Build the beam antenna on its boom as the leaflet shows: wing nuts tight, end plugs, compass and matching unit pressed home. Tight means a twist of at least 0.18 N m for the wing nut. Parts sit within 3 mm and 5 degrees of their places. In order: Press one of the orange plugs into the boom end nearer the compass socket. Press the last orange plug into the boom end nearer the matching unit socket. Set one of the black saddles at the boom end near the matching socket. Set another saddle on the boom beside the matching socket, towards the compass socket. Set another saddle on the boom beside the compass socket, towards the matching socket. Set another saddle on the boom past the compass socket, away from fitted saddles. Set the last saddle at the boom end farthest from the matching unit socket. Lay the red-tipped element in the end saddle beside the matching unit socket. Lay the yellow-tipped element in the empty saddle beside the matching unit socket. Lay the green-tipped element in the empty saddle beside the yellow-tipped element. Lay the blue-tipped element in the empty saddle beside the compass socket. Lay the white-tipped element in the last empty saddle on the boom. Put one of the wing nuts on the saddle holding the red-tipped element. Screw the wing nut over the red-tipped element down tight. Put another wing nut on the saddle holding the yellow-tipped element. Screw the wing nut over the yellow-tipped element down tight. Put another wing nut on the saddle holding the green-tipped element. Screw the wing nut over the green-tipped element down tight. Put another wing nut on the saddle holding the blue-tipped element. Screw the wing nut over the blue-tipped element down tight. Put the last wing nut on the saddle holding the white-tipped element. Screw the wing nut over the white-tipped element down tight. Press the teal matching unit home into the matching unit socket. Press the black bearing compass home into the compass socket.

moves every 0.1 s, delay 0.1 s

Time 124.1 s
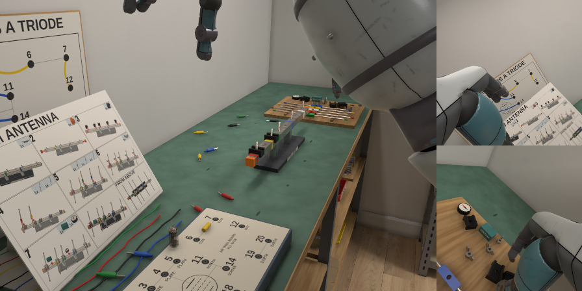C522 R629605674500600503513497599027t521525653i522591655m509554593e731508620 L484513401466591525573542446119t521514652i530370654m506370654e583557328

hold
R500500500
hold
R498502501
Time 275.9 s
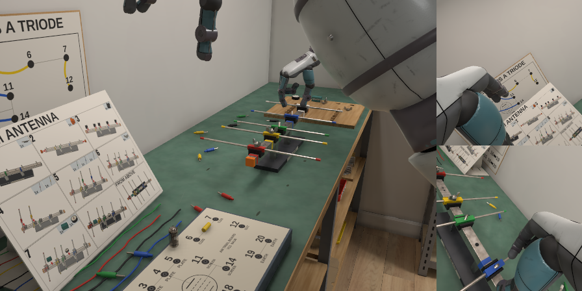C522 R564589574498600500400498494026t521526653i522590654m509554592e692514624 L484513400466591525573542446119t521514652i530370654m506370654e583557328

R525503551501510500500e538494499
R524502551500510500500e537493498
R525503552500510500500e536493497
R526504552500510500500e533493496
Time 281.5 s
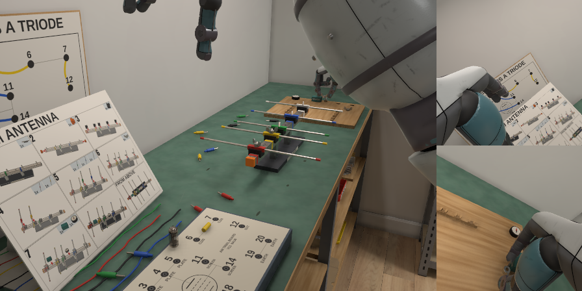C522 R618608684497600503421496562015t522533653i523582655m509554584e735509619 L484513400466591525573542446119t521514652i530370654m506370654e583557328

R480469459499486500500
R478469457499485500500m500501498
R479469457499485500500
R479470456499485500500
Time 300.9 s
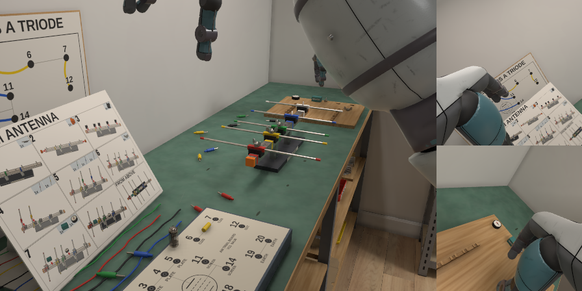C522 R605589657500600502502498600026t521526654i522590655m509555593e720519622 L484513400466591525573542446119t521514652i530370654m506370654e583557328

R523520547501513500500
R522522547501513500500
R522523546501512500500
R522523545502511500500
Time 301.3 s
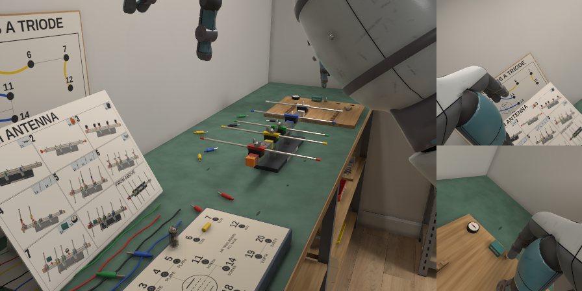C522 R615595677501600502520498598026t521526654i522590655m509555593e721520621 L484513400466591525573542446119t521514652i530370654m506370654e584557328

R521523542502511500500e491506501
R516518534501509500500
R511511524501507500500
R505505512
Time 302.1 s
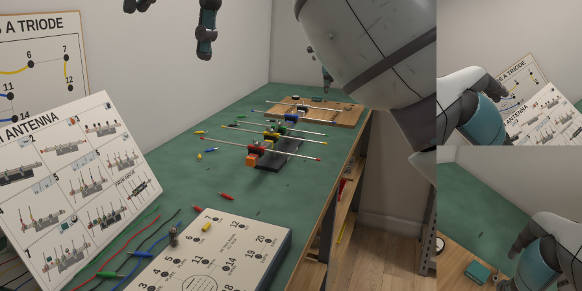C522 R625606697501600503537497593026t521526654i522590655m509555593e716523621 L484513400466591525573542446119t521514652i530370654m506370654e583557328

R499518500
R500520500
R500521500
R500517500
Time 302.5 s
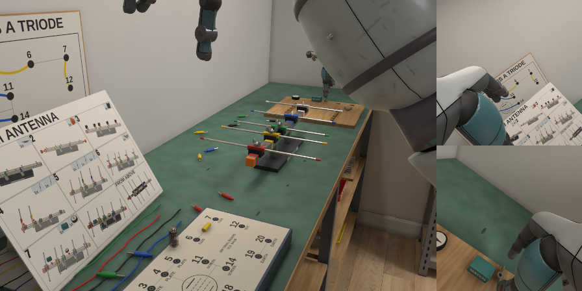C522 R625612697501600503537497593026t521526654i522590655m509555593e715526621 L483513400466591525573542446119t521514652i530370654m506370654e583557328

R500513499
R500508500
R500504500
hold
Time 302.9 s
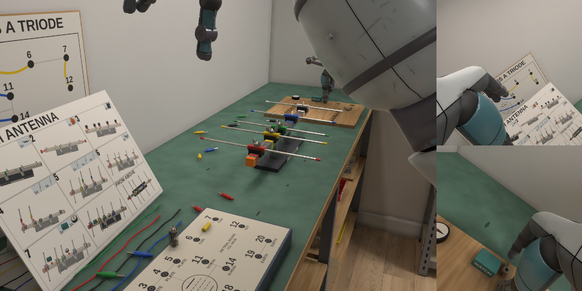C522 R625618697501600503537497593026t521526654i522590655m509555593e714528621 L483513400466591525573542446119t521514652i530370654m506370654e583557328

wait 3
Rt500501499
hold
hold
R500500501t500503500i500495500
Rt500504501i501494500
R500500500i501494500
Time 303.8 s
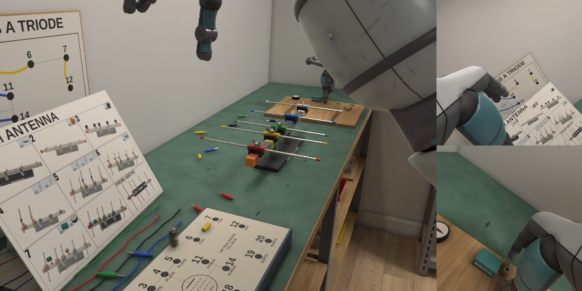C522 R625618697501600503537497593024t521527653i522589655m509555593e714528621 L483513400466591525573542446119t521514652i530370654m506370654e583557328

Rt500504500i501494500
Rt500506500i500494500
Rt500502500i500499500
Rt500505499i500495499m500500499
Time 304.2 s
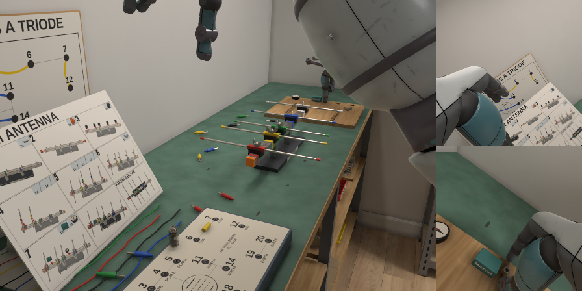C522 R625618697501600503537497593017t521531654i523583656m509555593e714528621 L483513400466591525573542446119t521514652i530370654m506370654e583557328

Rt501509497i502491497m500500496
Rt501512497i502487497
Ri502488497m500500496
R500498500t501513497m500500496
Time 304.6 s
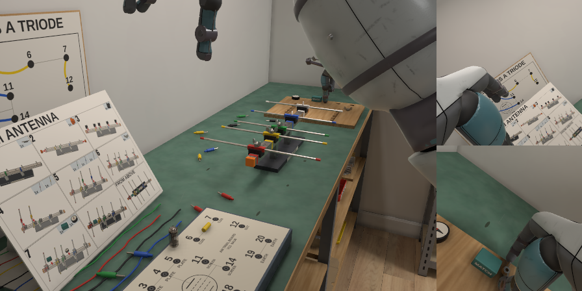C522 R625618697501600503537497593016t521532653i523581655m509555589e714528621 L483513400466591525573542446119t521514652i530370654m506370654e583557328

R500494500m500500496
R500486499m500500496
R499479497500499500500
R496476492500495500500i501488497m500500496
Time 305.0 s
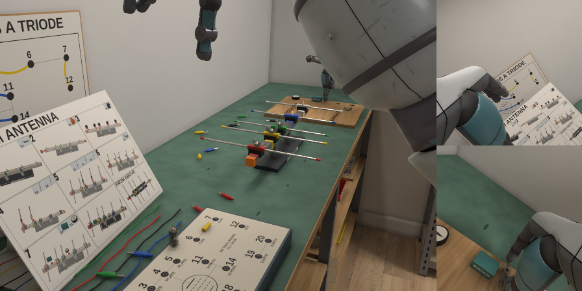C522 R625614697501600503537497593015t521532653i523581655m509555584e715527621 L483513401466591525573542446119t521514652i530370654m506370654e583557328

R492476484500490500500
R489476477500486500500m500500496
R487476471499482500500
R486477469499480500500
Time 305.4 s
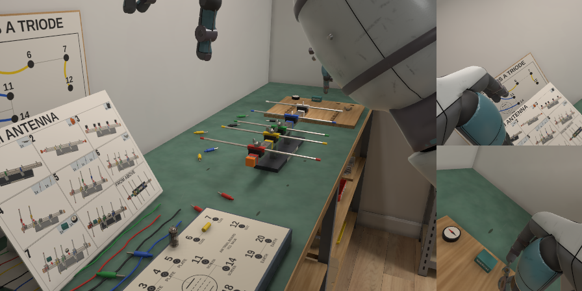C522 R621604690501600504522496597015t521532653i523581655m509555580e720523621 L483513400466591525573542446119t521514652i530370654m506370654e583557328

R485478468499480500500
R485478469499480500500
R485478469499480501500
R485478469499480501500
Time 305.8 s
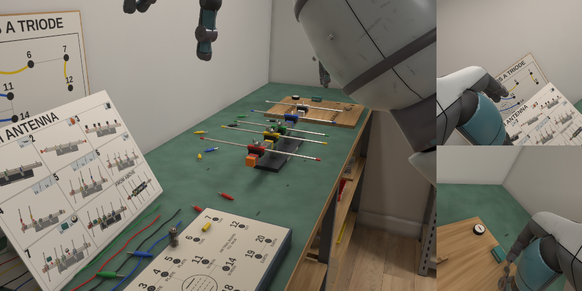C522 R615594677500600504494496600015t521532653i523581655m509555579e727517620 L483513400466591525573542446119t521514652i530370654m506370654e583557328

R485478468499480500500
R485479468499480500500
R484483467499480500500
R483488466499480501500
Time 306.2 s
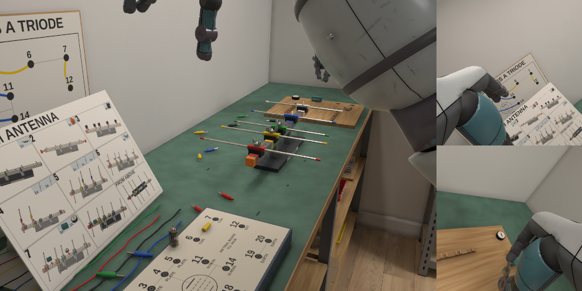C522 R609586664499600503466496594015t521532653i523581655m509555579e732512620 L483513400466591525573542446119t521514652i530370654m506370654e583557328

R482494465499480501500e505494499
R483498464499480501500e501493500
R482500463500480500500e501498500
R482500463500480500500e499503500
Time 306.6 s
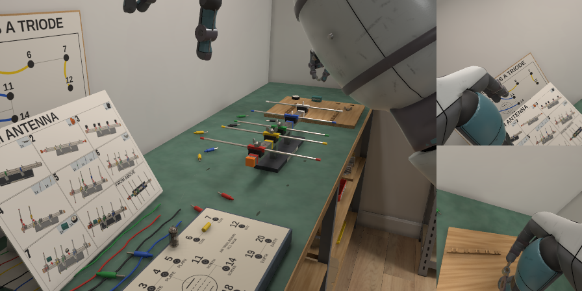C522 R601583649497600503441496580015t521532653i523581655m509555579e734510619 L484513400466591525573542446119t521514652i530370654m506370654e583557328

R482501462499480500500e497502501
R482501463499480500500
R481500463499480500500
R481499463499480501500
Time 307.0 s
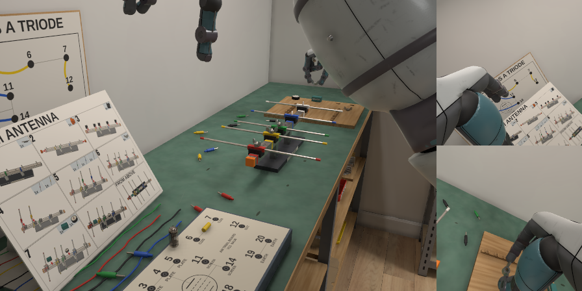C522 R594583634497600503420496560015t521532653i523581655m509555579e732511620 L483513400466591525573542446119t521514652i530370654m506370654e583557328

R482500463499480501500
R482500463499480500500
R482500464499480500500
R481501463499480500500
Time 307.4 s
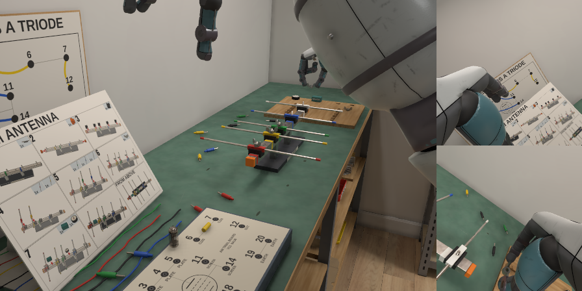C522 R586583618496600501406496535015t521532653i523581655m509555579e728513620 L484513400466591525573542446119t521514652i530370654m506370654e583557328

R482501463499480500500
R482501462499480500500
R482501463500480500500
R481502463500480501500e477510502
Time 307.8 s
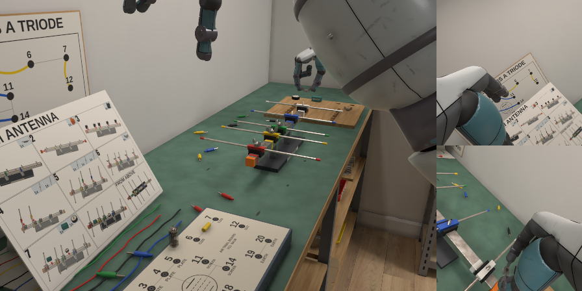C522 R579583602496600500400496507015t521532653i523581655m509555579e721518622 L483513400466591525573542446119t521514652i530370654m506370654e583557328

R481502463499480500500e475507503
R482503464499480500500e473509502
R482504463499480500500
R482502463499481500500
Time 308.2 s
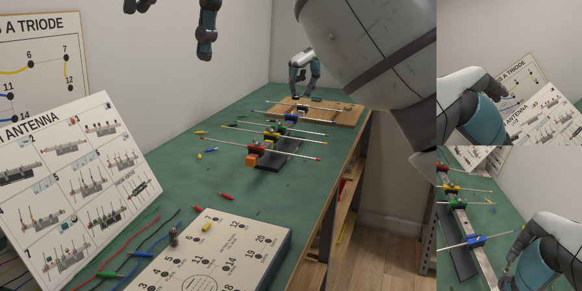C522 R571584587496600499403496478015t521532653i523581655m509555579e711522623 L483513400466591525573542446119t521514652i530370654m506370654e583557328

R482502463500481500500
R483504466500481500500
R485507470500483500500
R489508478499488500500
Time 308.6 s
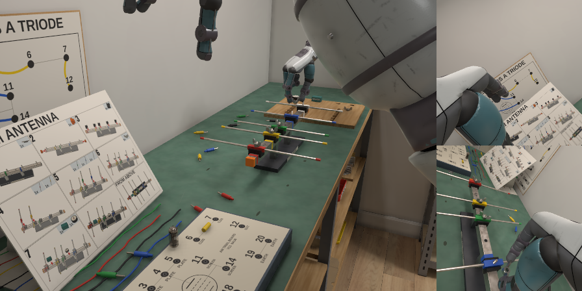C522 R564585572496600498412496453015t521532653i523581655m509555579e698528622 L483513400466591525573542446119t521514652i530370654m506370654e583557328

R494508488499494500500
R498506496500498500500
hold
hold
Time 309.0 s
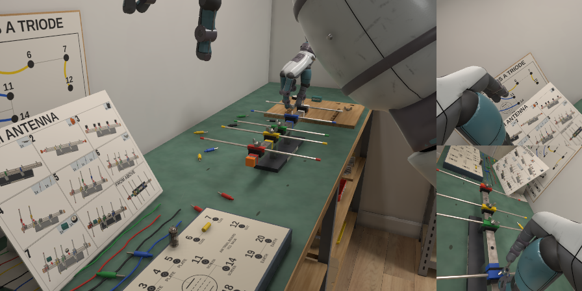C522 R561588567496600498416496445015t521532653i523581655m509555579e692531621 L483513400466591525573542446119t521514652i530370654m506370654e583557328

hold
hold
R499501499
R499501499500502499500
R499503499
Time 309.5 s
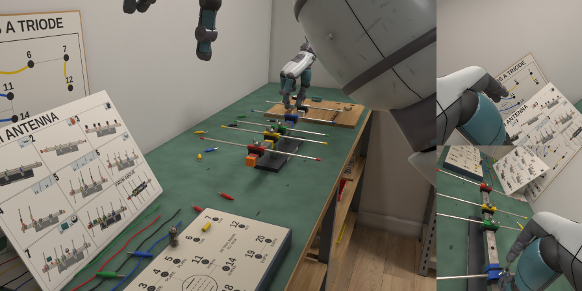C522 R561589567496600498416496446015t521532653i523581655m509555579e692531621 L483513400466591525573542446119t521514652i530370654m506370654e583557328

R500503499
R500505499
R500505500
R500505500
